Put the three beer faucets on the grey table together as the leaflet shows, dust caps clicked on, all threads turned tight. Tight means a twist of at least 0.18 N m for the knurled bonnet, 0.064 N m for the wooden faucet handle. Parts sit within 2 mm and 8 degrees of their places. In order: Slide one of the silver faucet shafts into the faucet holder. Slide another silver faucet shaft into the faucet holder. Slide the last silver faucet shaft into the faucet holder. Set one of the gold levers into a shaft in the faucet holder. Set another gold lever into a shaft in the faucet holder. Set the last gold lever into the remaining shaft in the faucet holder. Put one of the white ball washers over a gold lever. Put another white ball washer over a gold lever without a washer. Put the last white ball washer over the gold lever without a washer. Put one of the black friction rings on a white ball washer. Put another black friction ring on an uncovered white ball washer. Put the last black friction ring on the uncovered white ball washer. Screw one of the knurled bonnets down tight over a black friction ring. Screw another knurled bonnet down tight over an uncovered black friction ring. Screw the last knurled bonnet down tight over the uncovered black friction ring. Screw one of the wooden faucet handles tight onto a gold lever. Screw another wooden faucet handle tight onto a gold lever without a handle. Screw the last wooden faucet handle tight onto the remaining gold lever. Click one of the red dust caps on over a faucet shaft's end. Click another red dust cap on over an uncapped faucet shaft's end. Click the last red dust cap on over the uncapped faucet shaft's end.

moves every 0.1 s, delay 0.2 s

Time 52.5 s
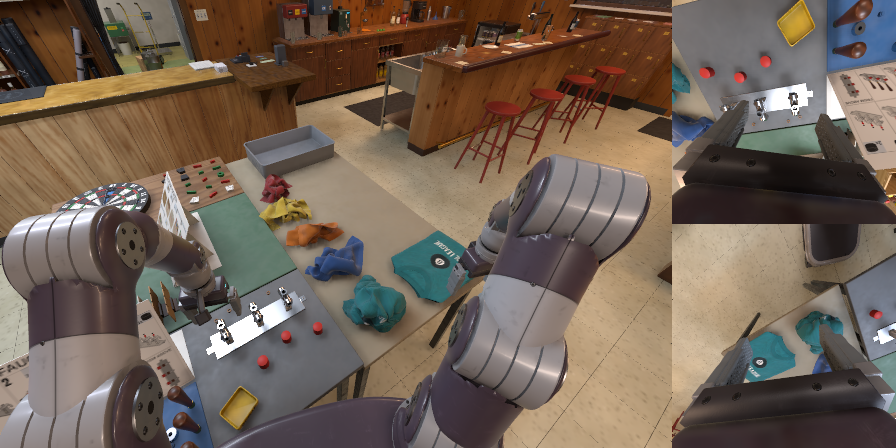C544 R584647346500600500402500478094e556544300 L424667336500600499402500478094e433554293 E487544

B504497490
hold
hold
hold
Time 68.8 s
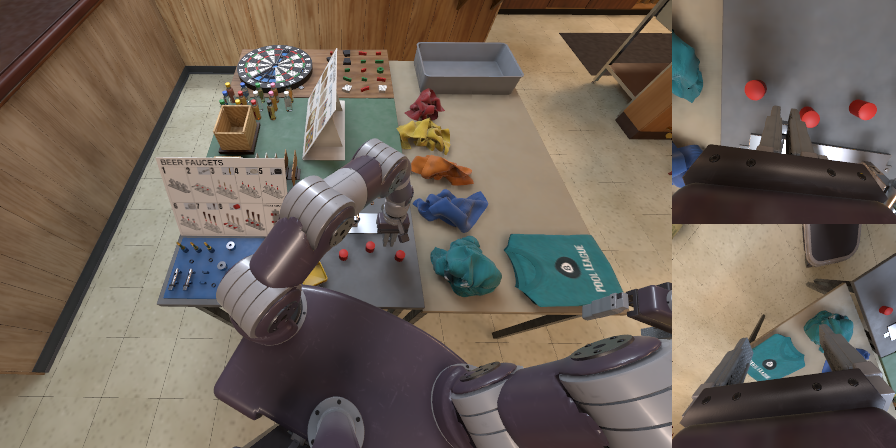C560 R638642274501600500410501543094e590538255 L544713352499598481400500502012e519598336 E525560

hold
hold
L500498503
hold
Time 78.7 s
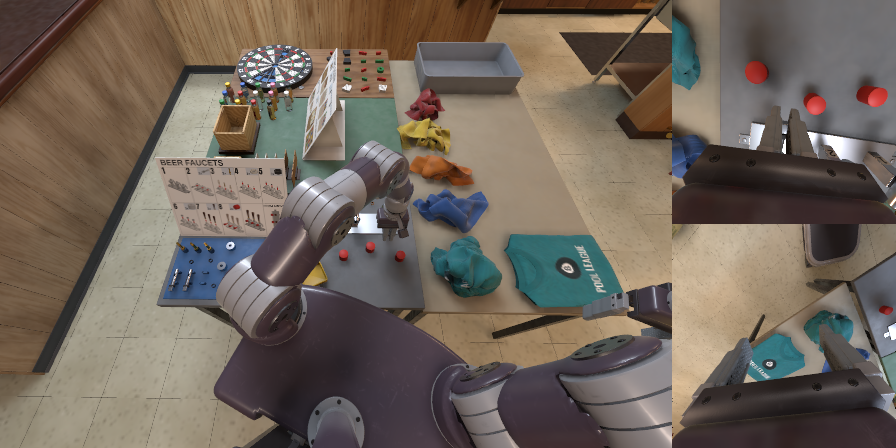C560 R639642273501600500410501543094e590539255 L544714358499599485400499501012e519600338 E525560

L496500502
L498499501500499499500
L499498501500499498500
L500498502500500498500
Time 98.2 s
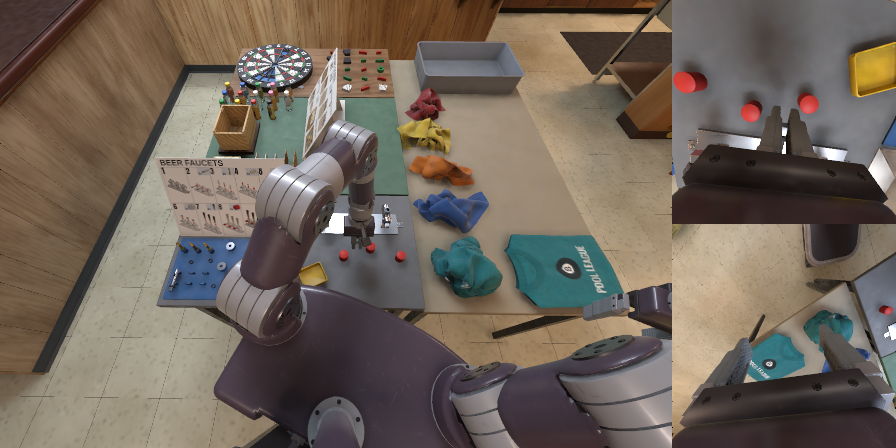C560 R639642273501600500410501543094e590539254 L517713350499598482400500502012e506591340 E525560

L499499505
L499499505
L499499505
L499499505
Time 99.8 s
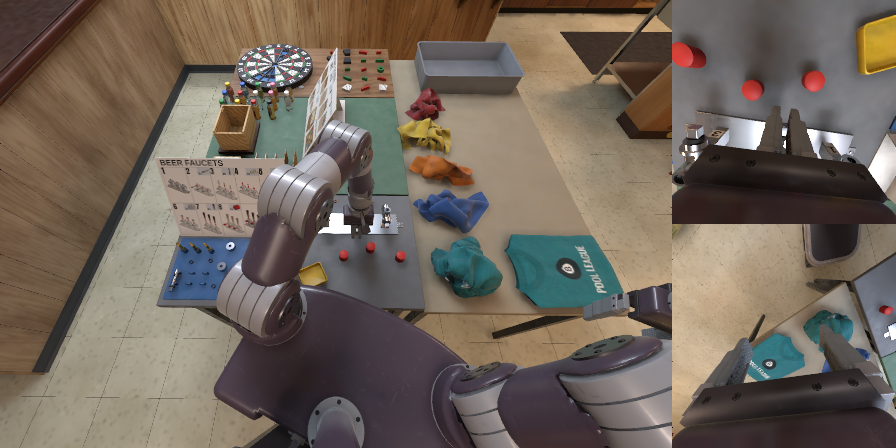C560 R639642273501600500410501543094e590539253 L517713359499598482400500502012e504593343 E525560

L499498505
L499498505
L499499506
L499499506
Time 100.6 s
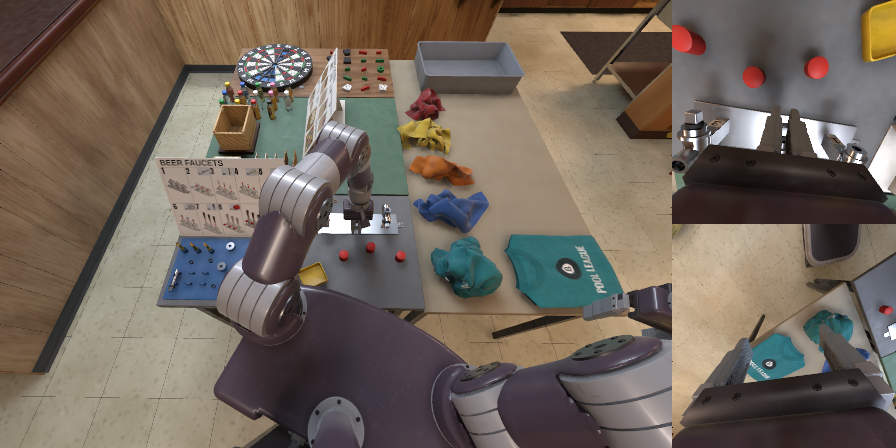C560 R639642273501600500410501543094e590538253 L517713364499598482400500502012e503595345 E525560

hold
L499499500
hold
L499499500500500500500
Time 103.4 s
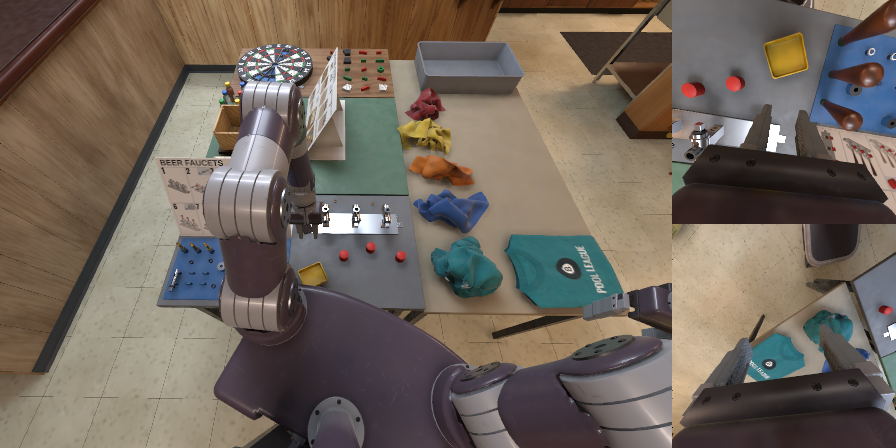C560 R639642273501600500410501543094e590539253 L475694349501599483400501502035e473570339 E525560

L441497480
L440502480
L441505480
L441509481
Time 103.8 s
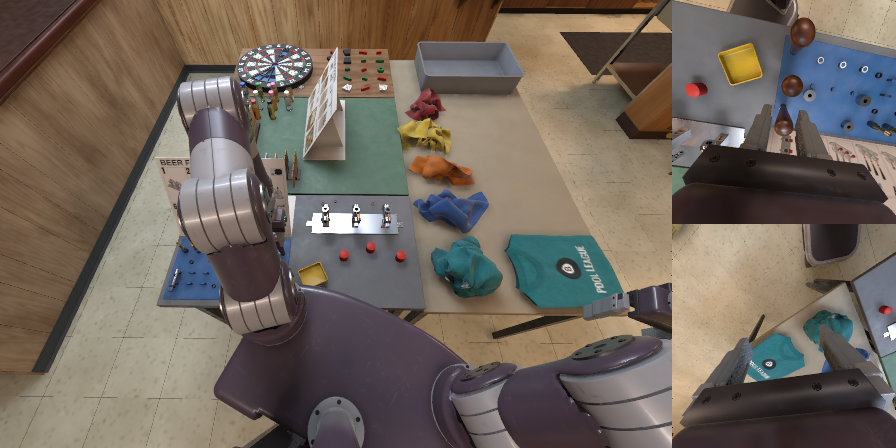C560 R639642273501600500410501543094e591539254 L450691341502599483400502502035e454567335 E525560

L442513481
L443515481
L443516481
L442517481499500503500
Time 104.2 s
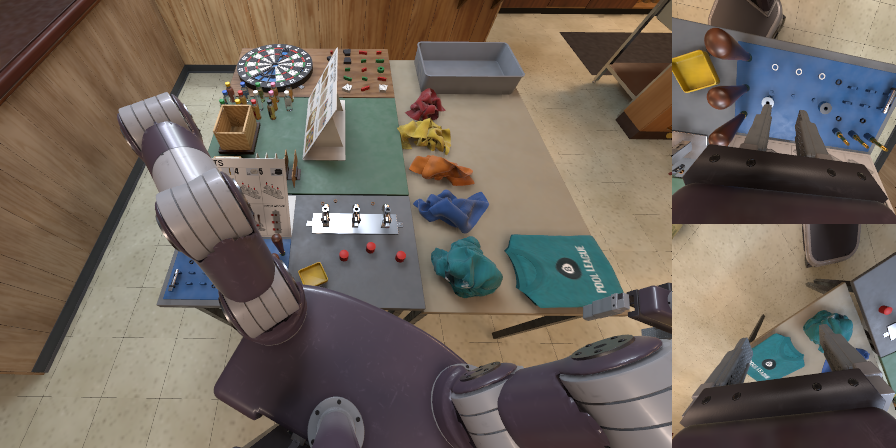C560 R639642273501600500410501543094e591539254 L422696332502599483400502502035e430573327 E525560

L443518481
L443518480
L443517481
L445517481
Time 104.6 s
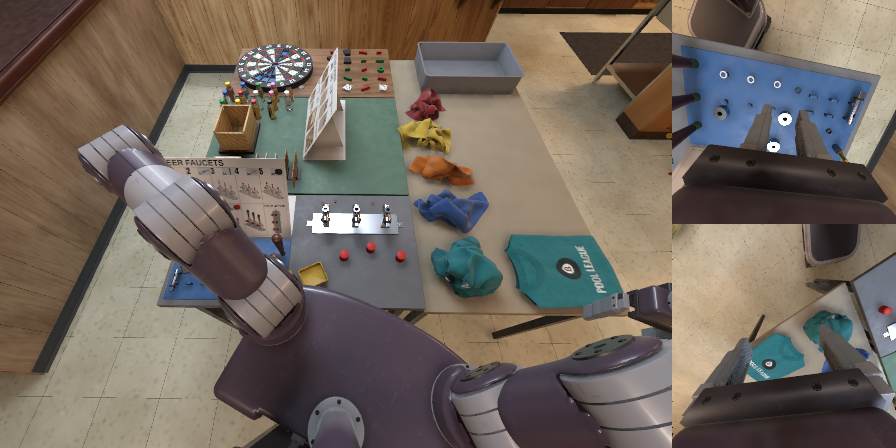C560 R639642273501600500410501543094e591539254 L401703325501598483400501502035e418580322 E525560

L448516482
L456514485
L463512487
L471508490
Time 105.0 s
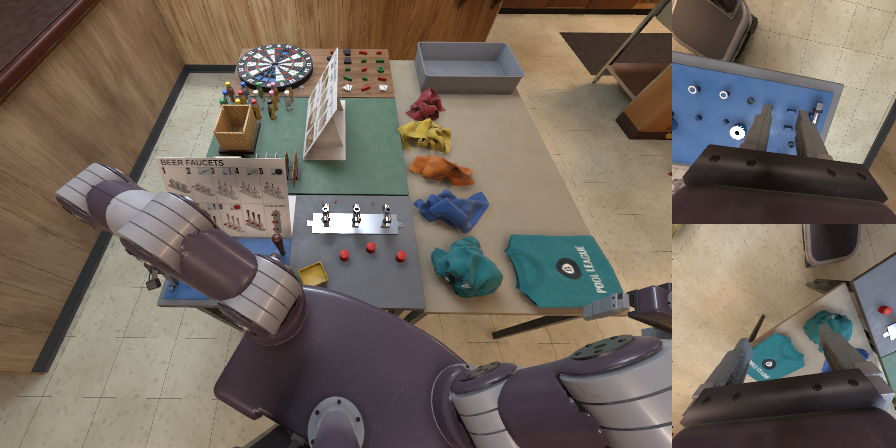C560 R639642273501600500410501543094e591539254 L378711318501599483400501502035e405592314 E525560

L479506493
L488503496
L495501498
hold
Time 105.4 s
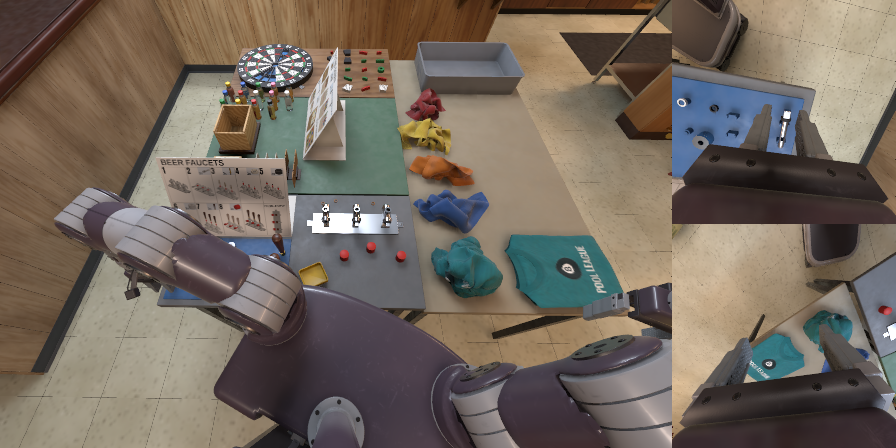C560 R639642273501600500410501543094e591539254 L365715313501598483400501502035e400600309 E525560

hold
hold
hold
hold
hold
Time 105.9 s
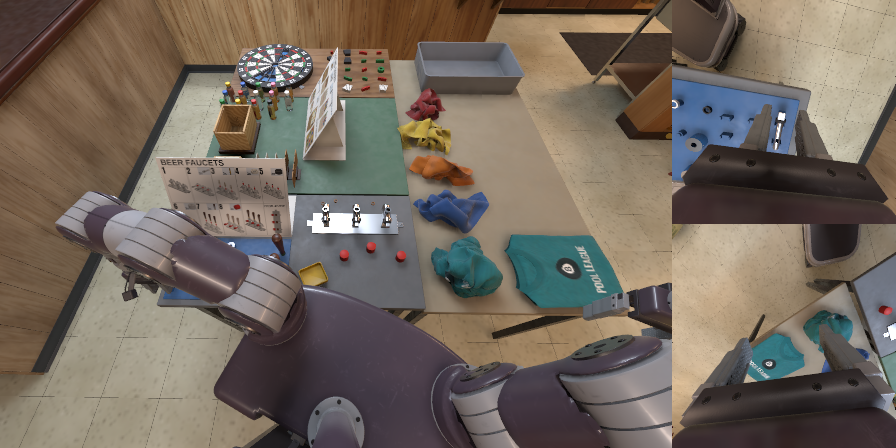C560 R639642273501600500410501543094e591539254 L364715313500598483400500502035e400601309 E525560

L501499499
hold
L501499500
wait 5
L501509499500499500493
L501520499
L501524500
L501523500
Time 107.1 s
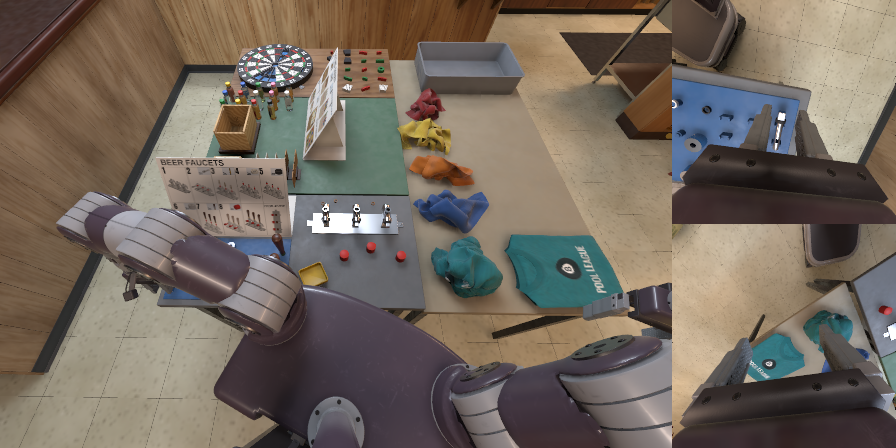C560 R639642273501600500410501543094e591539254 L364717313500598483400500501028e400603309 E525560

L501518500
L500510500
hold
L501500499
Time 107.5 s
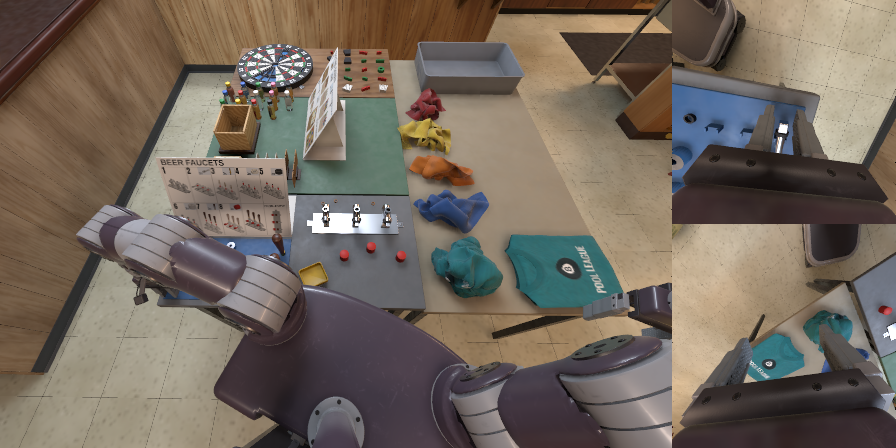C560 R639642273501600500410501543094e591539254 L364727313500598482400501501028e399612309 E525560

hold
L501499500500500500481
L500499500
hold
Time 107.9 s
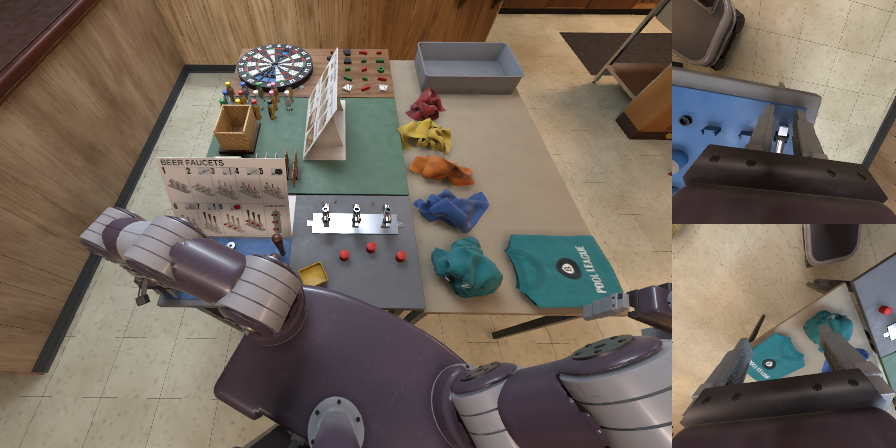C560 R639642273501600500410501543094e591539254 L364728313500598483400500501028e399613309 E525560

hold
L501499499501500500497
L501499499501500500497
L500499500500500500497
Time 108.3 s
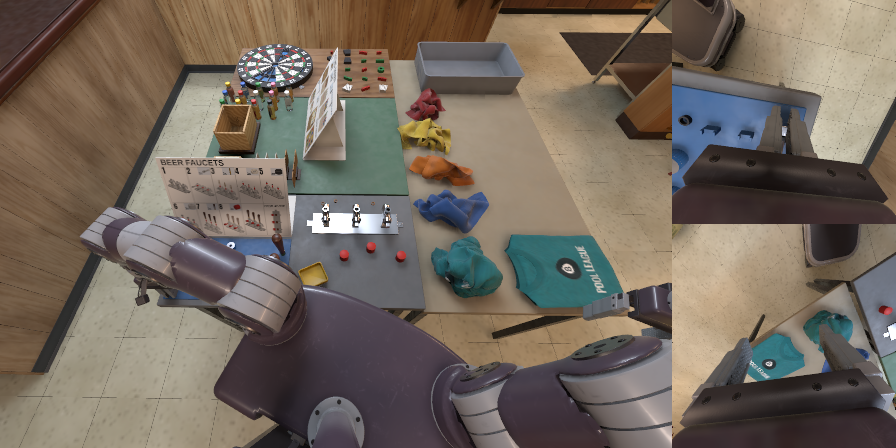C560 R639642273501600500410501543094e591539254 L364728313500598483400500501012e399614309 E525560

L500499500500500501505
hold
L501499500500500500500
hold
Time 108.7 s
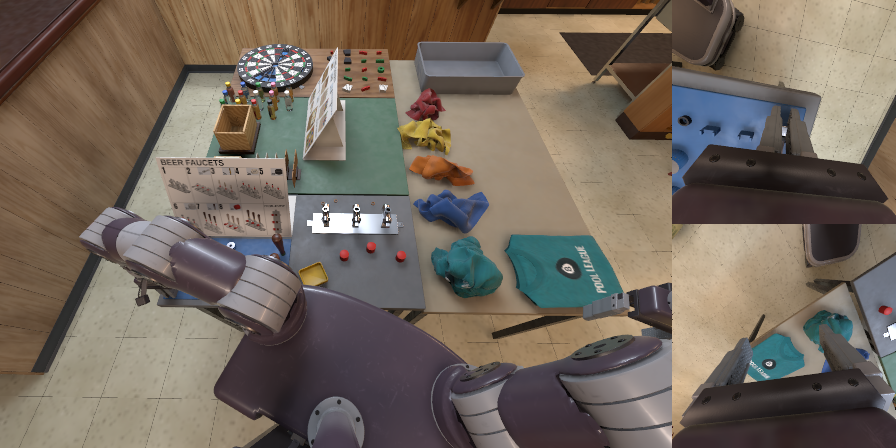C560 R639642273501600500410501543094e591539254 L364728313499599483400500501012e399613309 E525560

hold
L503489500
L509478502
L524475508
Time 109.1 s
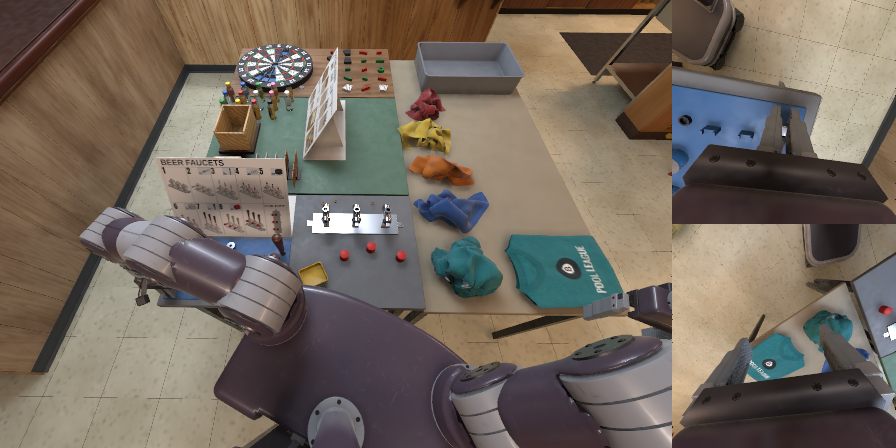C560 R639642273501600500410501543094e591539254 L364728313500599483400500501012e399613309 E525560

L539476513
L548476517
L553476519
L555476519
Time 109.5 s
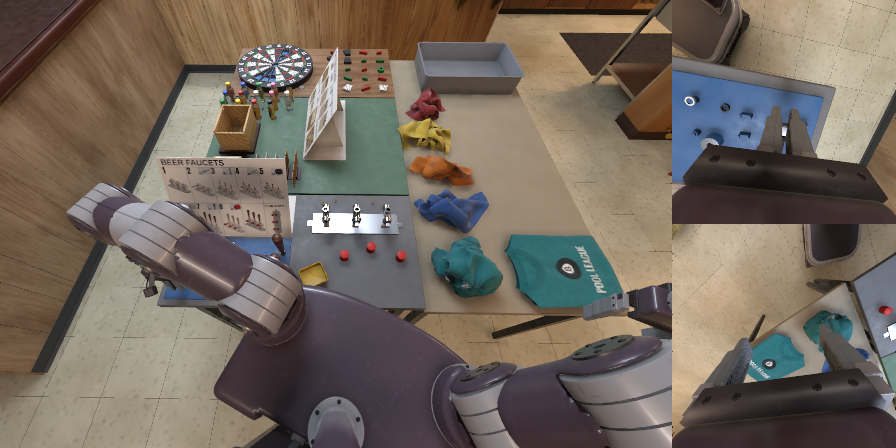C560 R639642273501600500410501543094e591539254 L376718318499599483400499501012e403600313 E525560

L556475519
L555475518
L556475518500500498500
L555476518
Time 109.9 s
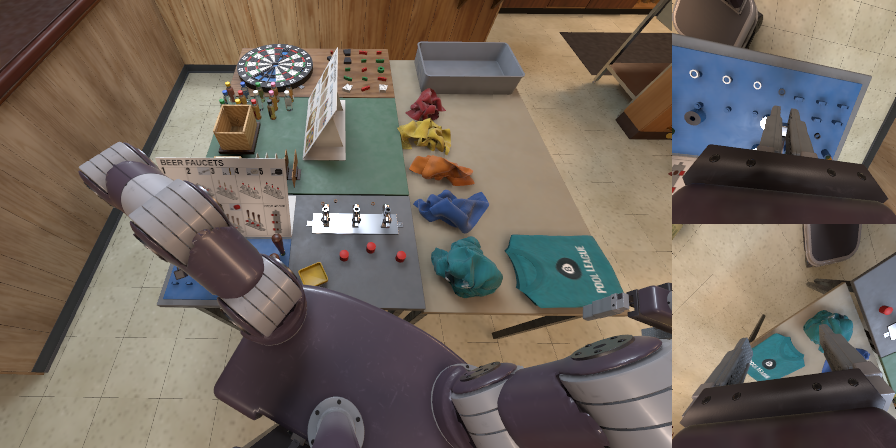C560 R639642273501600500410501543094e591539254 L399707326498598483400499501012e415586321 E525560

L555476518
L556478518
L557481518
L557485519
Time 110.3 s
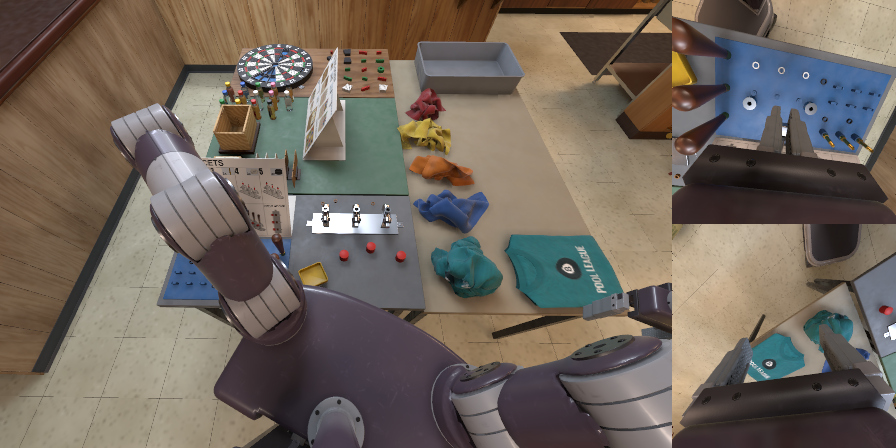C560 R639642273501600500410501543094e591539254 L422696334498598482400499502012e432574329 E525560

L558489519
L559495519
L558500519
L553505518
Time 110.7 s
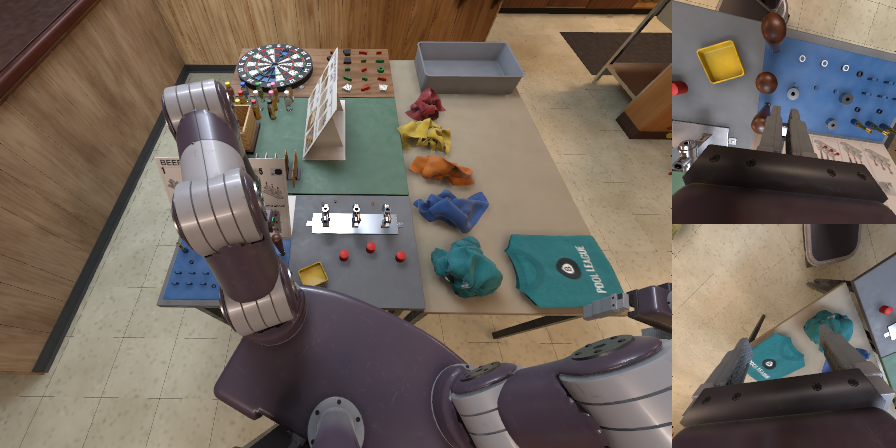C560 R639642273501600500410501543094e590539254 L447691343498598482400498502012e451567334 E525560

L546509515
L537509512
L528508509501501498500
L519505506
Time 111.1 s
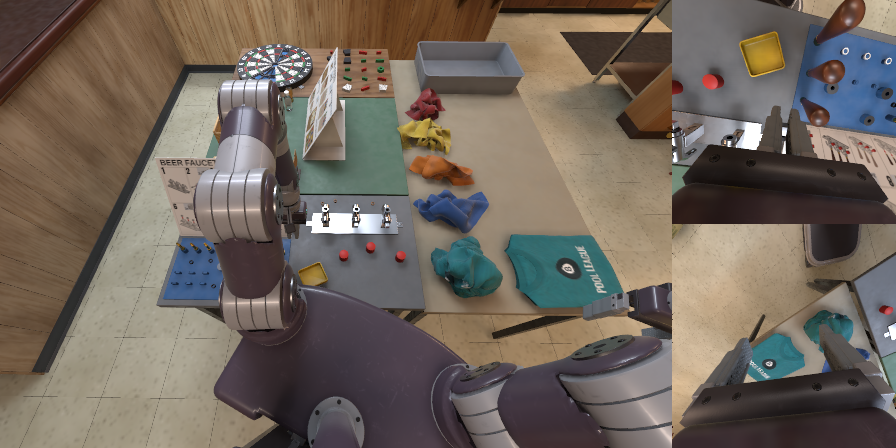C560 R639642273501600500410501543094e590539254 L468693350498598482400498502012e468570339 E525560

L511503504
L504501502
L501500500
hold
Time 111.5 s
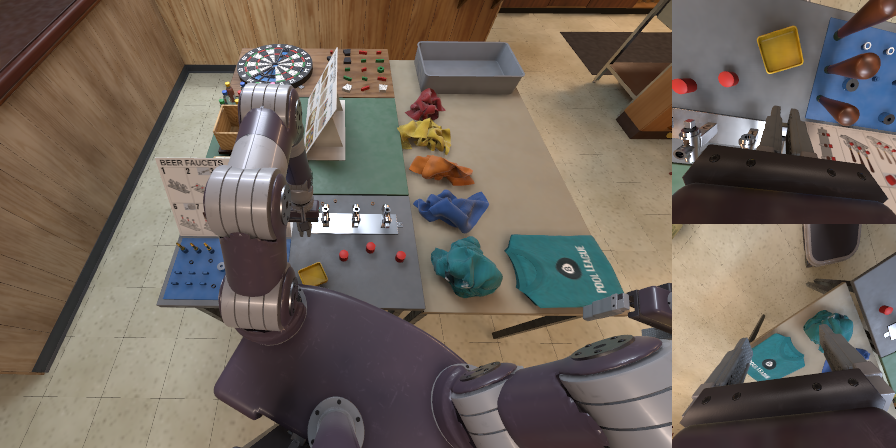C560 R639642273501600500410501543094e590539253 L476696352499598482400500502012e474573341 E525560

hold
hold
hold
L499499499
L498499499
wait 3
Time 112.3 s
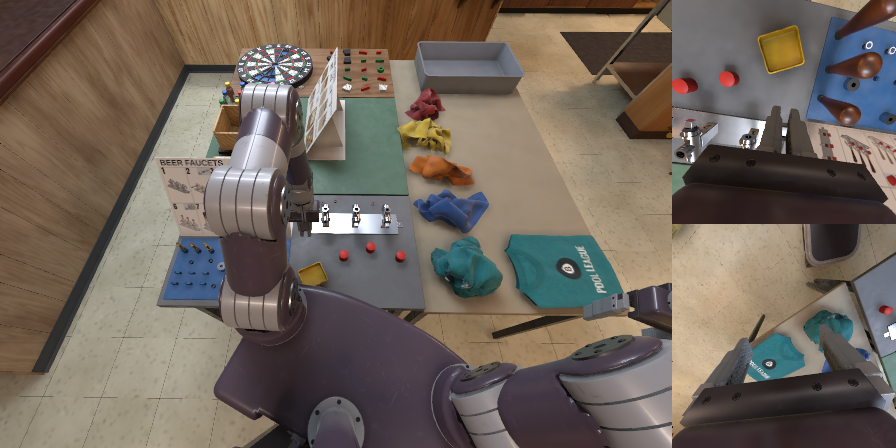C560 R639642273501600500410501543094e590539254 L476696352500598483400500502012e474573341 E525560

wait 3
L507508497
L515518494
L521525491
L524527491501499499500
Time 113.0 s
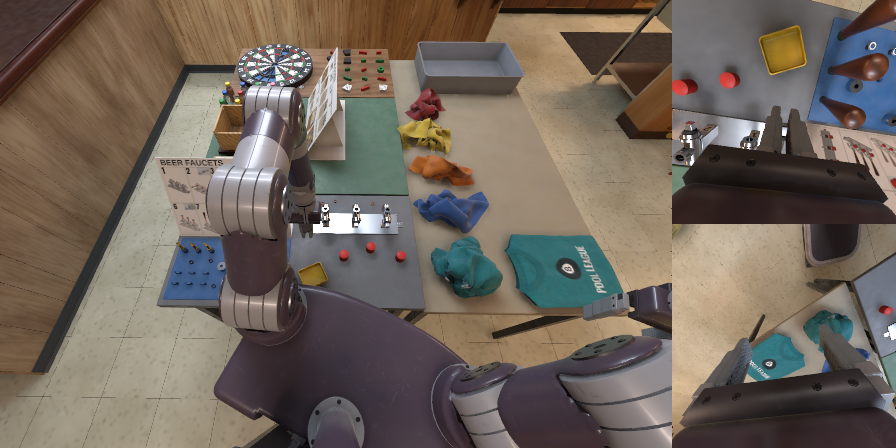C560 R639642273501600500410501543094e591539254 L478698352499598482400500502012e476574342 E525560

L522525491
L518520492
L512513497
L505506502
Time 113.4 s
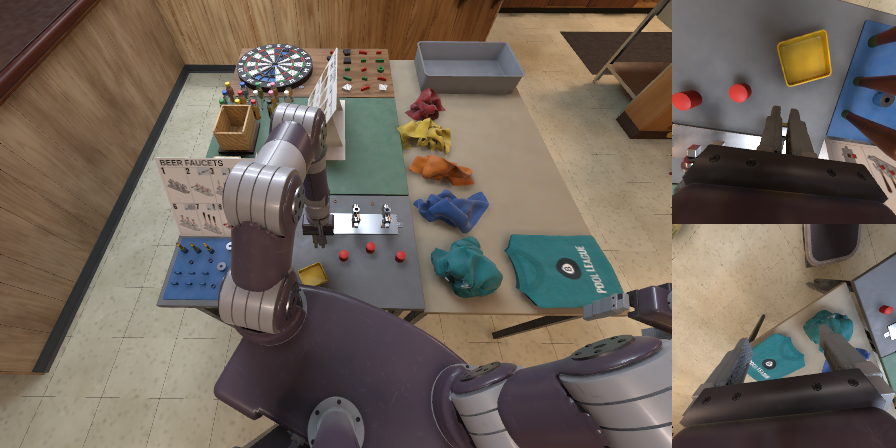C560 R639642273501600500410501543094e590539253 L487710348499598482400500502012e484584344 E525560

L502502503
hold
hold
hold
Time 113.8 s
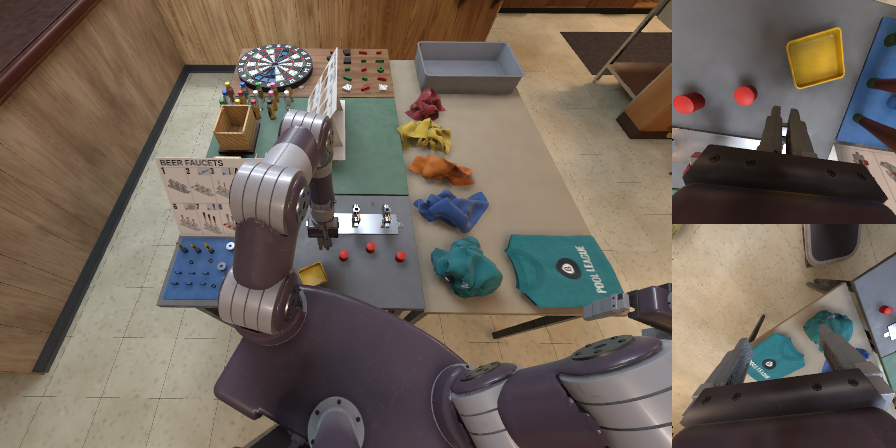C560 R639642273501600500410501543094e590539253 L490713348500599483400500502012e487588345 E525560

L499499500
L499499502
L499499504
L499499505
L499499505
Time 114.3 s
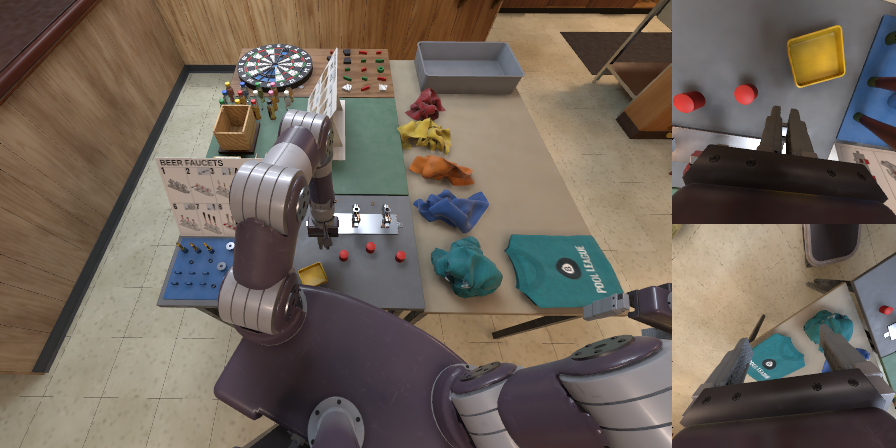C560 R639642273501600500410501543094e590539254 L490713349500599483400500502012e487588345 E525560

L499499505
L499499505
L499499505
L499499505
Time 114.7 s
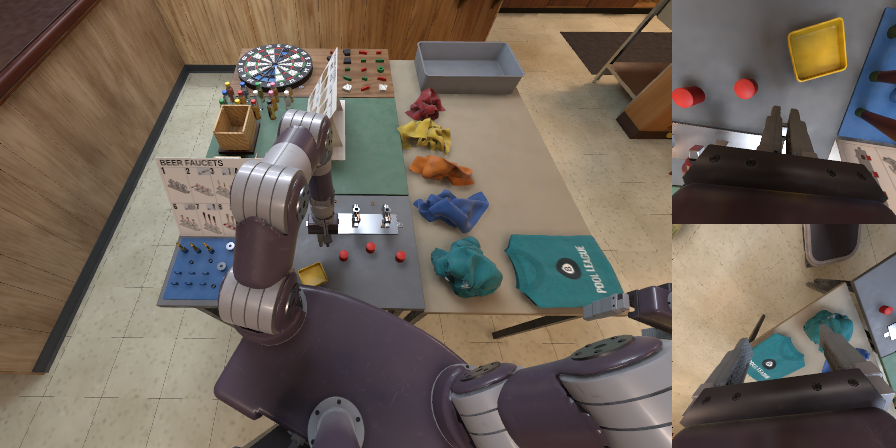C560 R639642273501600500410501543094e590539253 L490713352500598483400500502012e486588346 E525560

L499499505
L499499505
L499499505
L499499505
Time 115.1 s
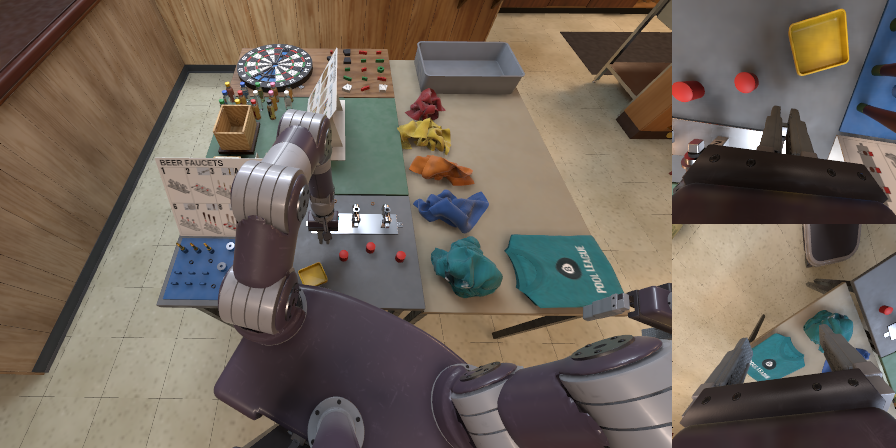C560 R639642273501600500410501543094e590539253 L490713354500598483400500502012e486589346 E525560

L499499505
L499498505
L499498505
L499499505
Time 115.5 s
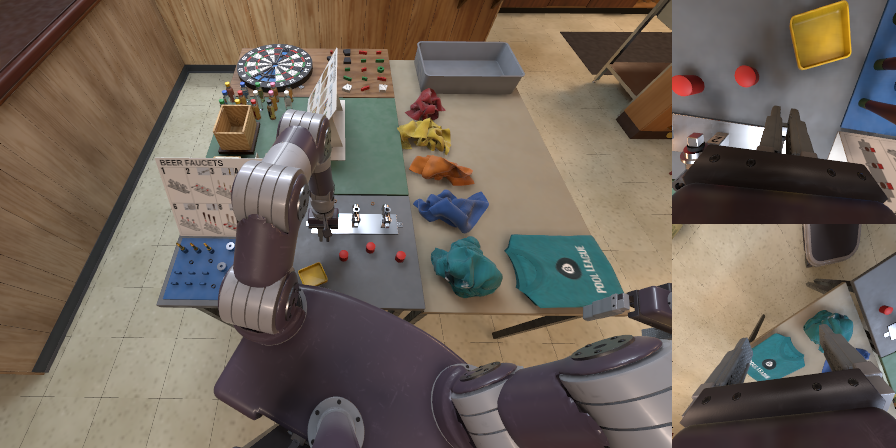C560 R639642273501600500410501543094e590539253 L490713357500598483400500502012e485589347 E525560

L499499506
L500499505
L500499505
L499499505
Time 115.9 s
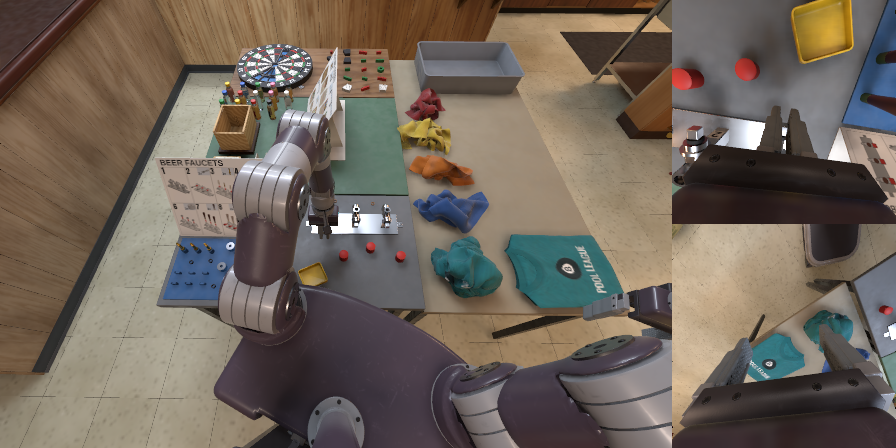C560 R639642273501600500410501543094e590539253 L490713359500598483400500502012e485590348 E525560

L499499505
L499499505
L499499505
L500499505
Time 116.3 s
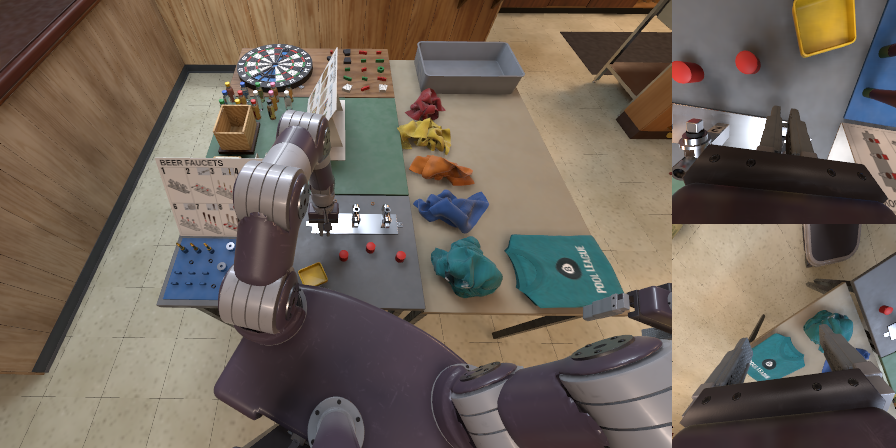C560 R639642273501600500410501543094e590539253 L490713362500598483400500502012e485591348 E525560

L500499505
L499499505
L499499505
L499499503
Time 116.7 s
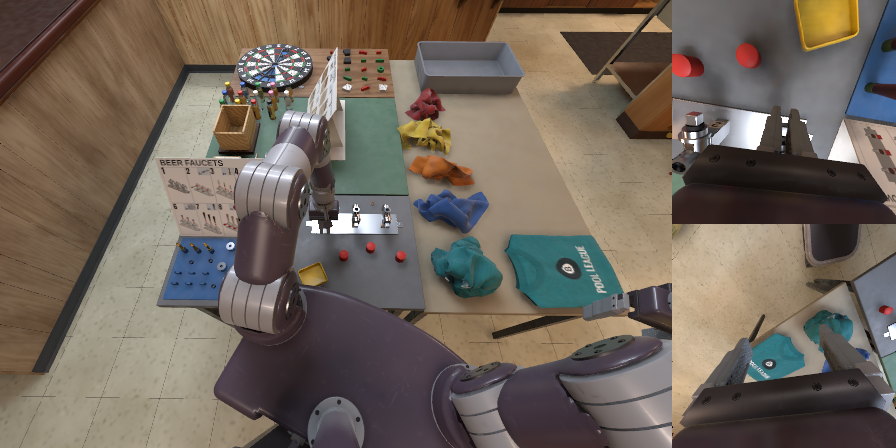C560 R639642273501600500410501543094e590539253 L490713364500598483400500502012e485591349 E525560

hold
hold
hold
L500499502500500500518
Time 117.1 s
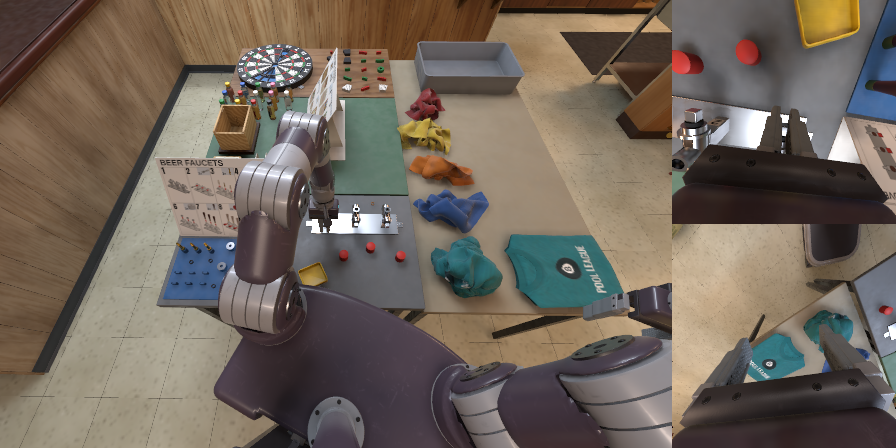C560 R639642273501600500410501543094e590539254 L490713365500598482400500502012e485592350 E525560

hold
L499499501
hold
hold
hold
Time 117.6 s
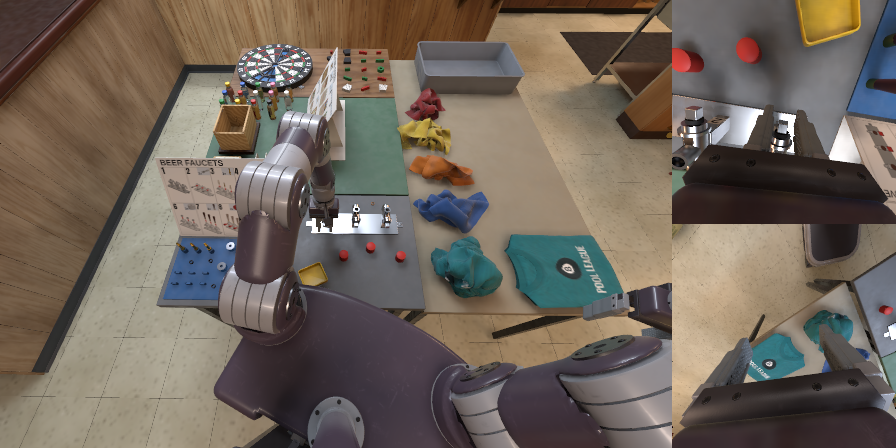C560 R639642273501600500410501543094e590539253 L490713366500598482400500502030e485592349 E525560

L500488496501500500500
L497476492501500500505
L484470490501500500500
L469470490502500500500
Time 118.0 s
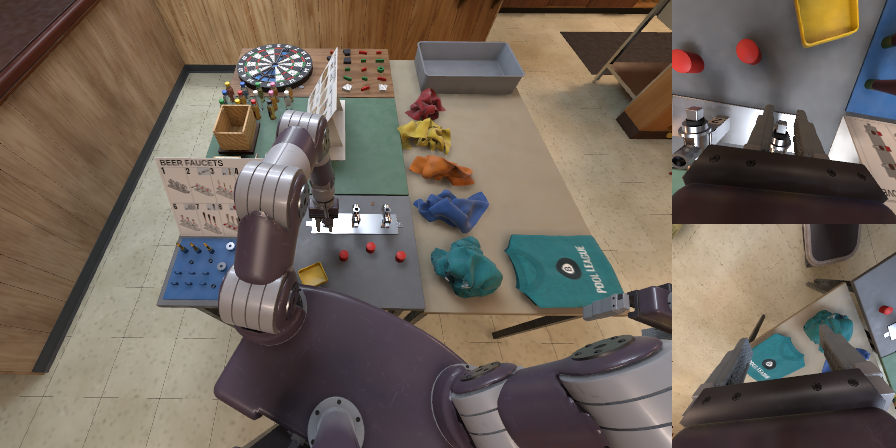C560 R639642273501600500410501543094e590539253 L490709365500599483400500502030e484587347 E525560

L454472491502500500500
L444476493502500500500
L438479493502500500500
L437483492502500501500
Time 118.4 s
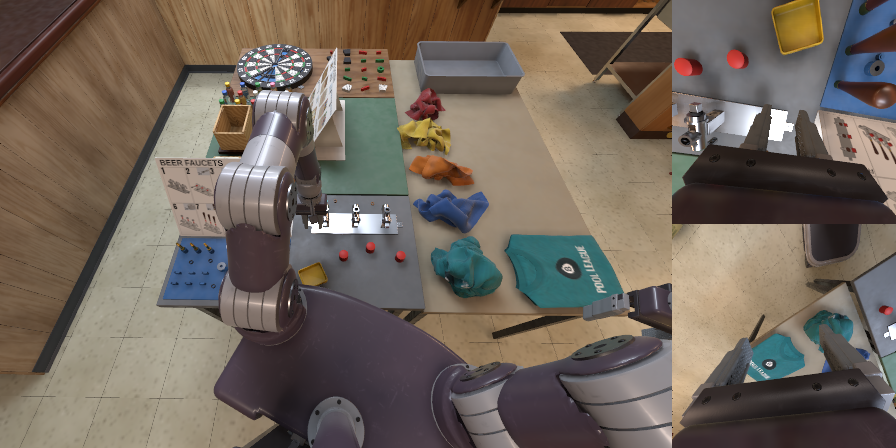C560 R639642273501600500410501543094e590539254 L478698362500599486400501502035e475576344 E525560

L437490492502500502500
L437497492502500502500
L436503493502500501500
L436509493503500501500
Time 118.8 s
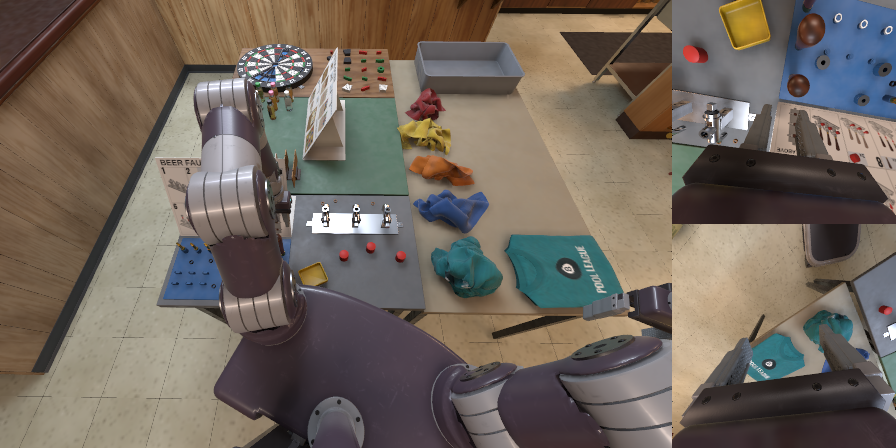C560 R639642273501600500410501543094e591539254 L452691359501600490400501502035e457570339 E525560

L437514492503500501500
L438517492502500502500
L439518492502500502500
L441518492503500502500
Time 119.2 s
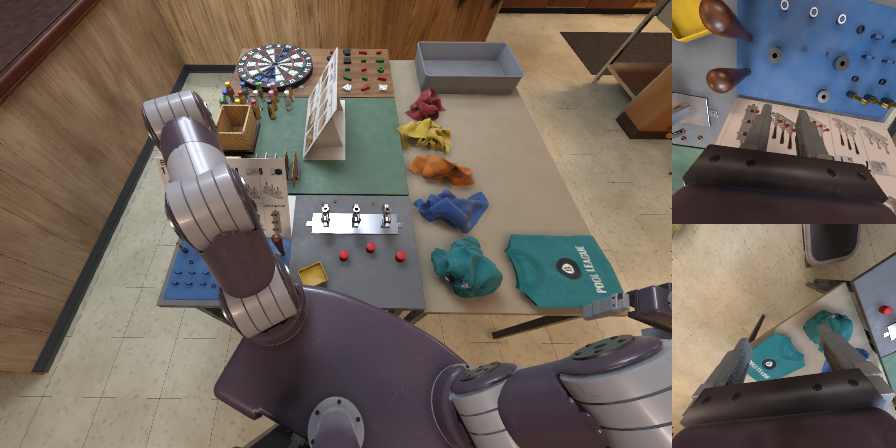C560 R639642273501600500410501543094e591539254 L426695356502600495400502502035e438574335 E525560

L447517493
L454515493502500501500
L464511494502500501500
L473508496
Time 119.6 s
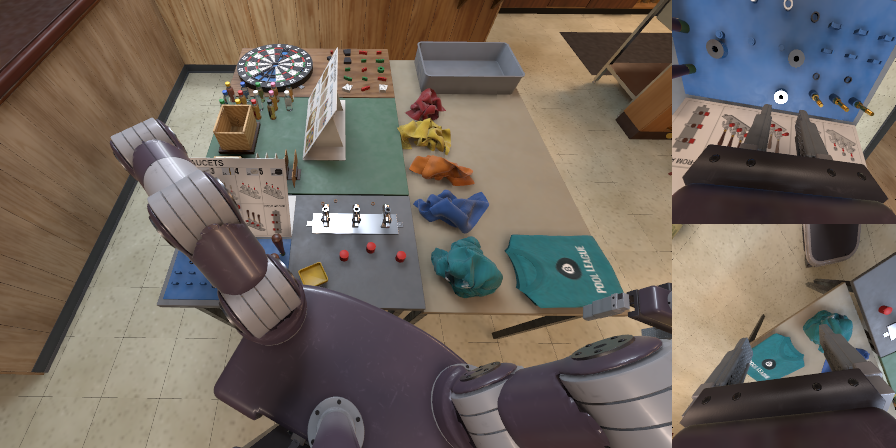C560 R639642273501600500410501543094e591539254 L401703354501600498400501502035e423584331 E525560

L483505497501500501500
L491502498501500501500
L496500499
hold
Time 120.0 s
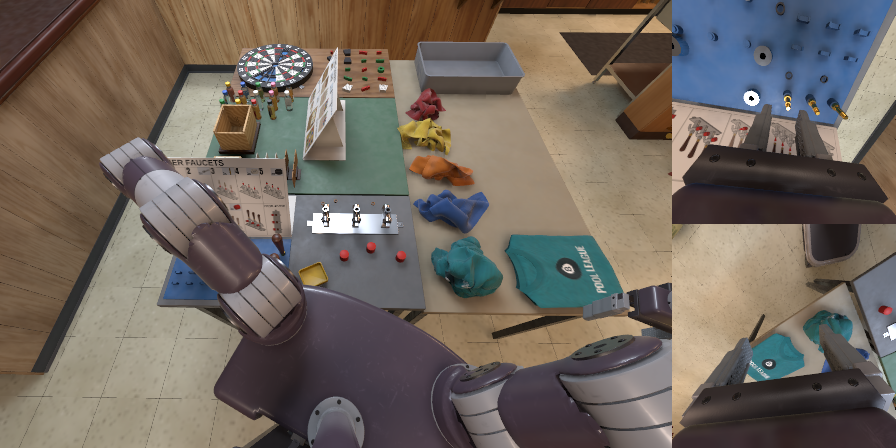C560 R639642273501600500410501543094e591539254 L389707353501600500400501502035e416591328 E525560

hold
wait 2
L501499499
L502499499
hold
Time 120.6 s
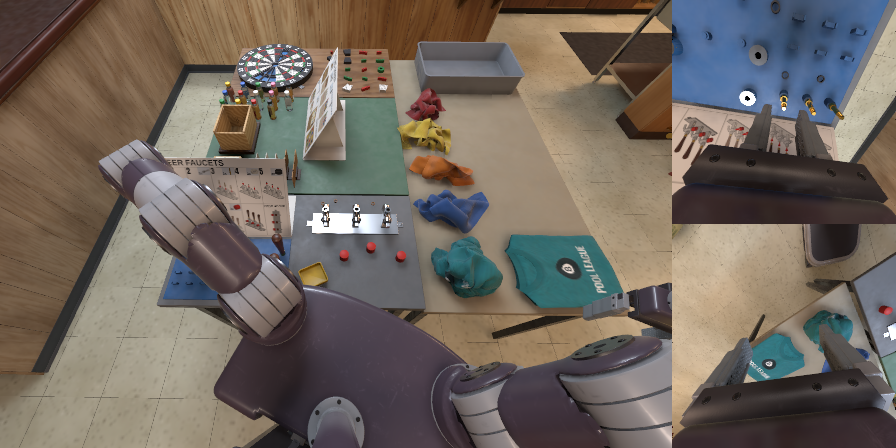C560 R639642273501600500410501543094e591539254 L388708352500600500400500502035e416591328 E525560

hold
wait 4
L500509499500500500489
L500519499
L500522499
